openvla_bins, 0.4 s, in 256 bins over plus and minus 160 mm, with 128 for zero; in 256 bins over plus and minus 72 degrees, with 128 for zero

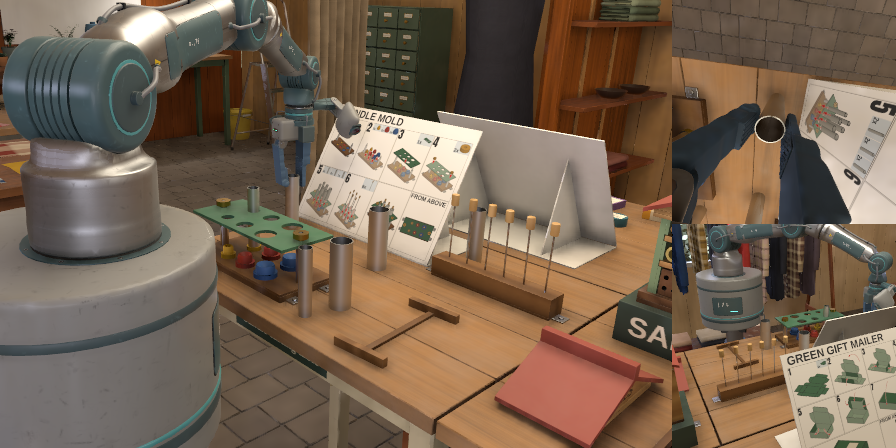R -88 -101 1523, -3 94 33, 83 -16 53, 31. Base. Camera 522, 3 -94 -33

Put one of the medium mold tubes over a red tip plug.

128 99 108 127 128 128 61 128 128 128
